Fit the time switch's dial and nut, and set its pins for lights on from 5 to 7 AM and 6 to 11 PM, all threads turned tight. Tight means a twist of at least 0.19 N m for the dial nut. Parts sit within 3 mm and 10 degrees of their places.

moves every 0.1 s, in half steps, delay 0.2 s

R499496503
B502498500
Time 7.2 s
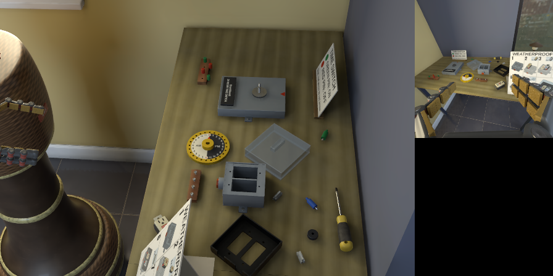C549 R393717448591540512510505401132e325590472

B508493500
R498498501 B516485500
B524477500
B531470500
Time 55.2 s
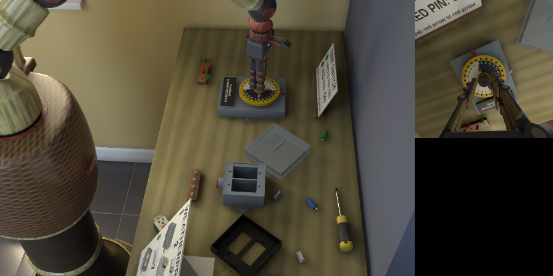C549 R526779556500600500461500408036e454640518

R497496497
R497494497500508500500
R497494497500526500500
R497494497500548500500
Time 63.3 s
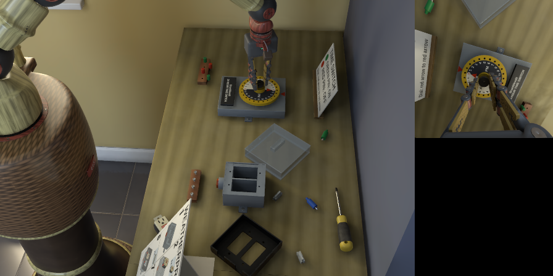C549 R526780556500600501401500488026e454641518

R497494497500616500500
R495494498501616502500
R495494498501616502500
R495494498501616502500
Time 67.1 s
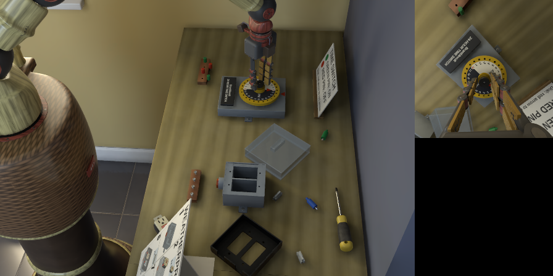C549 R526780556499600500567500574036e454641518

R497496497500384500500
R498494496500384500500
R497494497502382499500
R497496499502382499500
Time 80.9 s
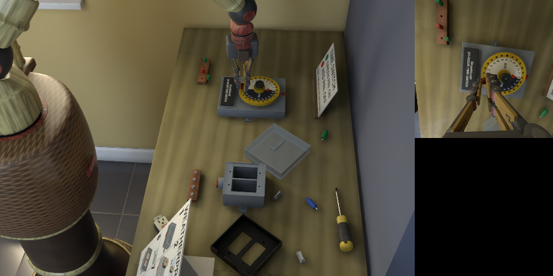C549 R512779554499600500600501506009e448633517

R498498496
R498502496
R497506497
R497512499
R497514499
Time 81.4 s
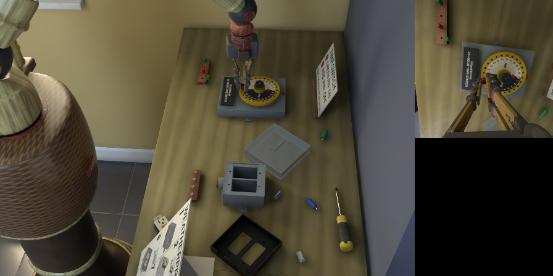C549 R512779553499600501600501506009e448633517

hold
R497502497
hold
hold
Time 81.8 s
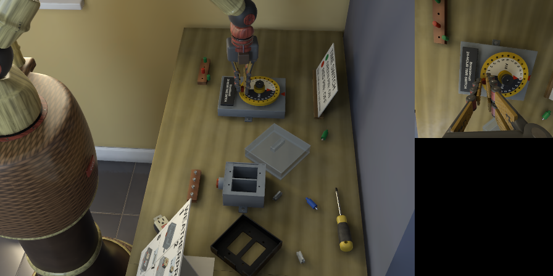C549 R512782554499600500600501506009e449635518

R497506497
R497512497
R497514497
R497512497
R497514499
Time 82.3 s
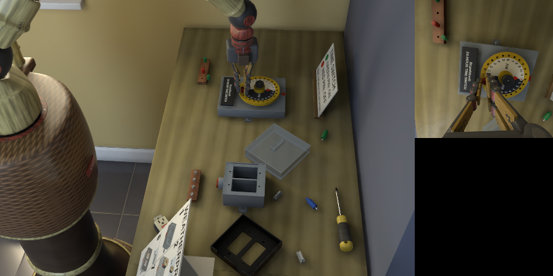C549 R512783554499600501600501506009e449636518

hold
Re510512508
hold
hold
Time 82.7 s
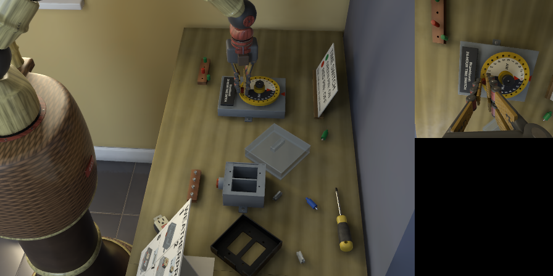C549 R512783554499600501600501506009e450636518

hold
R497508497
R497502497500500500517
hold
hold
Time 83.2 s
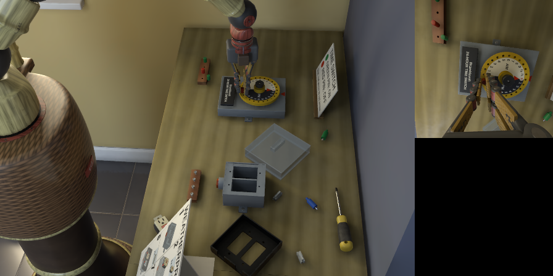C549 R512783554499600501600501506009e450636518

hold
hold
hold
hold
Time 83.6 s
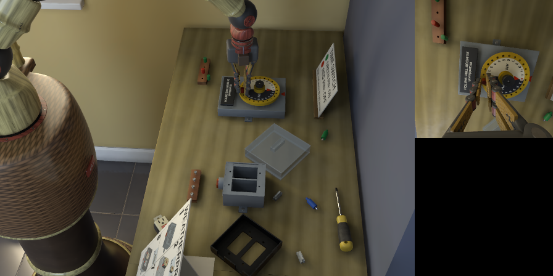C549 R512784554499600500600501506013e450636518

hold
R497492499
R497482499
R496470500
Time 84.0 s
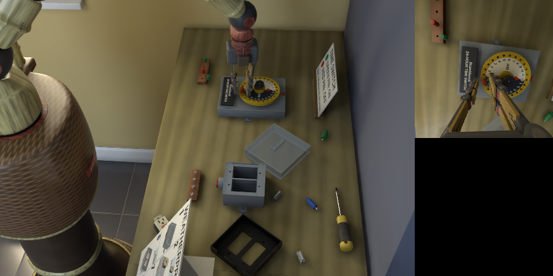C549 R512784553499600500600501506026e450636518

R488460508500498500500
R474458521500496500500
R453466541500492500500
R435476560500490500500
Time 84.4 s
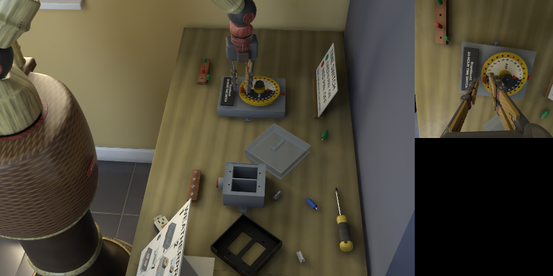C549 R512780554499600501600501506026e448632518

R423488572500490500500
R422494575500490500500
R421508573500490500500
R428518568502490499500
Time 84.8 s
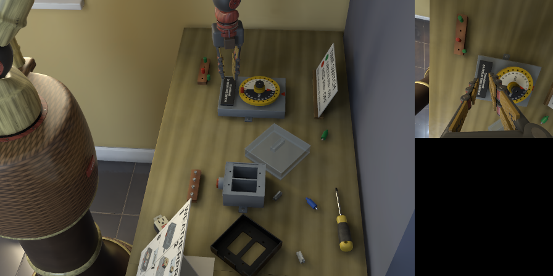C549 R500775565500600500599500512026e441627524

R445538549503490501500
R465548529501492502500
R485546511501496502500
R495534502
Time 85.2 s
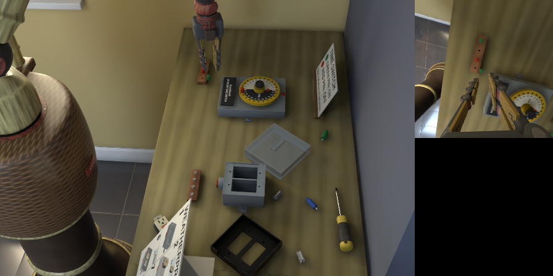C549 R486779579500600500598500519026e434628533

R498516496
hold
hold
hold
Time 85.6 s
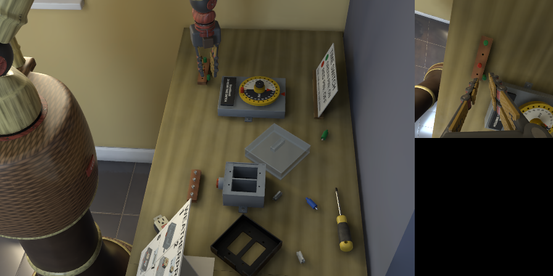C549 R484788580499600500598501521026e436634536

R497496499
hold
hold
hold
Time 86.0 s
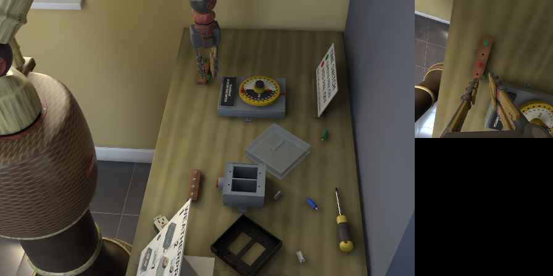C549 R484787580499600500598501521026e436634536

R498500501
R500504504
R500510504
R500514500
R497518497
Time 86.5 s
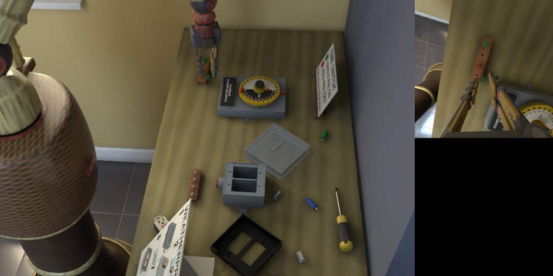C549 R484788581499600500598501521026e436635536

R497516497
R497508499
hold
hold
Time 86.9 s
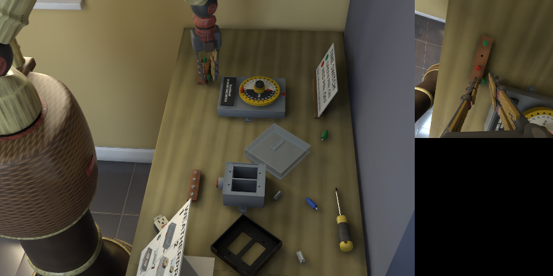C549 R484792581499600500598501521026e437638537

R497496497500500500474
hold
hold
R499496498
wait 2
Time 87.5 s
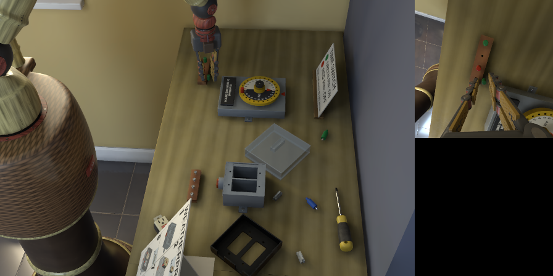C549 R484792581499600500598501521023e437639537

hold
hold
hold
hold
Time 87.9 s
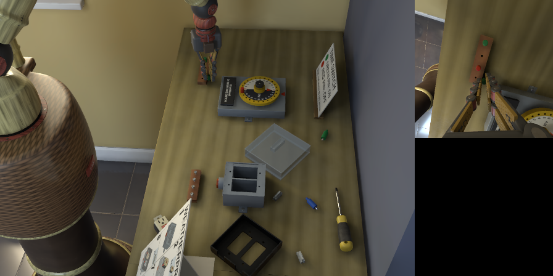C549 R484792581499600500598501521009e437639537

hold
hold
R497480499
R499462498501500497500
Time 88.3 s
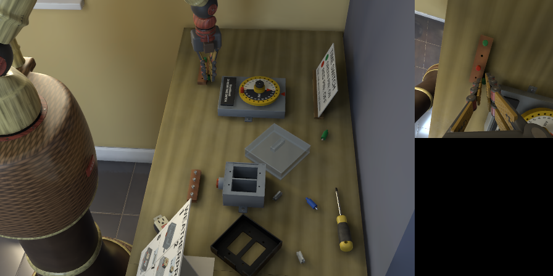C549 R484792581499600500598501521009e437639537

R507432497507496490500
R518414492512492483500
R545412484513488481500
R572430474507486486500
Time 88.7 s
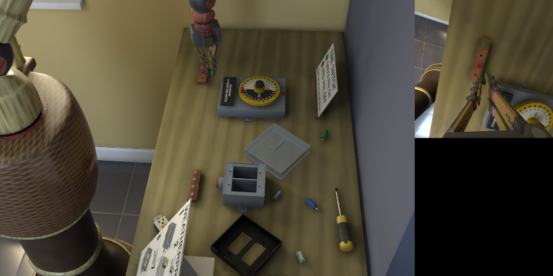C549 R486784581503600503597496523009e435633535

R599460470500486491500
R613482468497486497500
R611498465493486503500
R605500465489486509500
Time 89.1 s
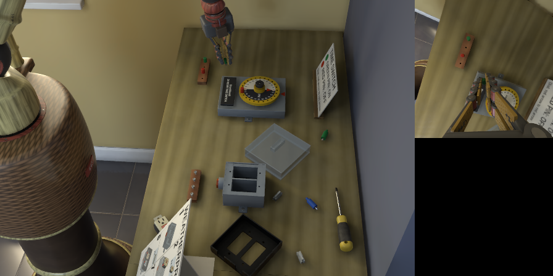C549 R502772576511599509594486531009e436624527

R582506472489490514500
R554516480490492516500
R525524487493496510500
R506526495
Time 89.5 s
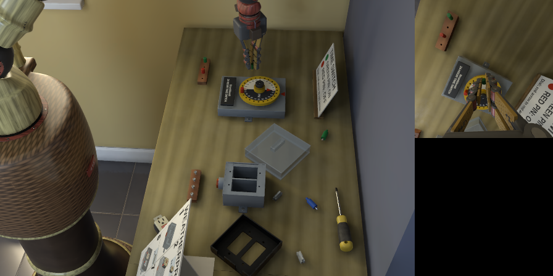C549 R522774571502600502592497540009e448636524

R497516497
hold
hold
hold
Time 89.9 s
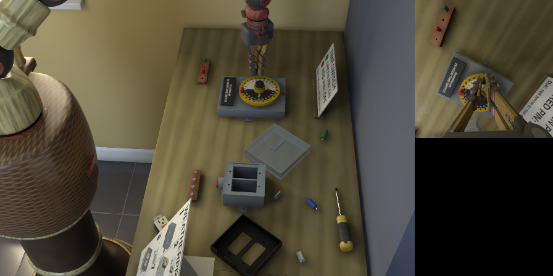C549 R524779570499600500591501541009e452644525

hold
hold
hold
R497496497
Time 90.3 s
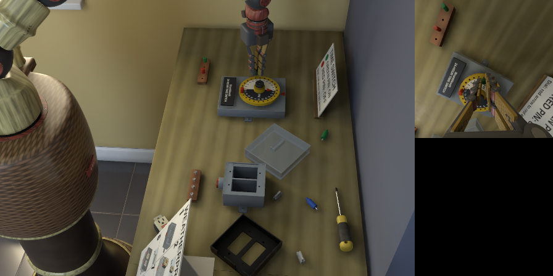C549 R524779570499600500591501541009e452645525

R497498497
R498504496
R497508499
R497512499
R497512499
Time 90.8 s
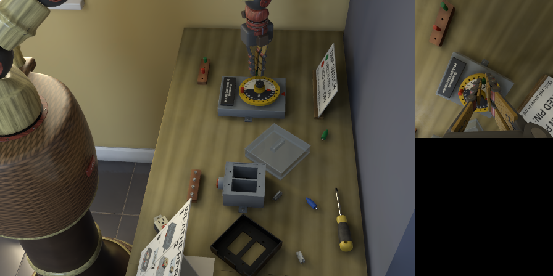C549 R524780570499600500591501541009e452645525

hold
hold
R498504496
hold
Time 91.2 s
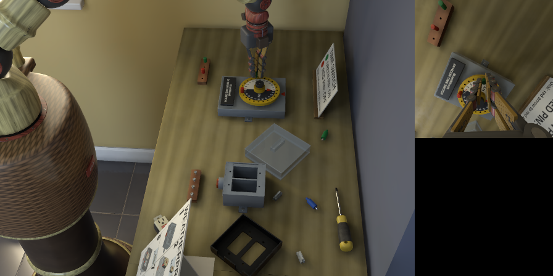C549 R524781570499600500591500541009e453647525

hold
R497510497
R497518497
R497522497
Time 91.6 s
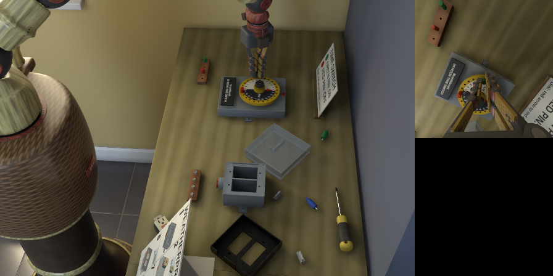C549 R524782570499600500591501541009e453647525

R498520496
hold
hold
R498508496
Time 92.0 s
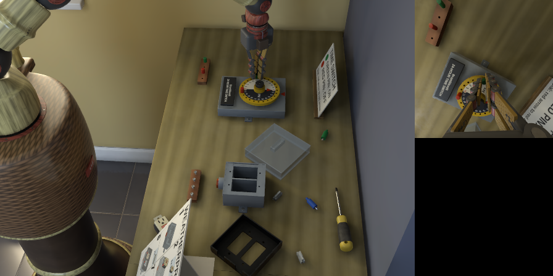C549 R524783570499600500591501541009e453649526

R498502496500500500517
hold
hold
hold
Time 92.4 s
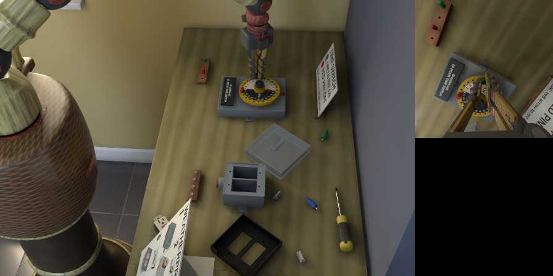C549 R524783570499600500591501541009e453649526

hold
hold
hold
R495494498
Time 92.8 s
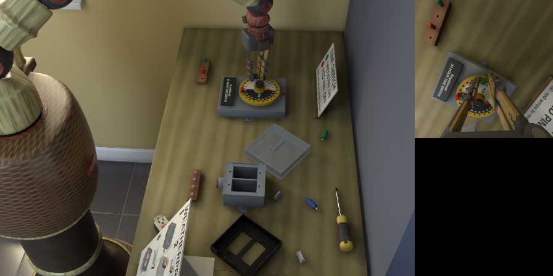C549 R525784570499600500591501541026e453649525

R495492498
R497484499
R496472500501500497500
R486460504506496489500
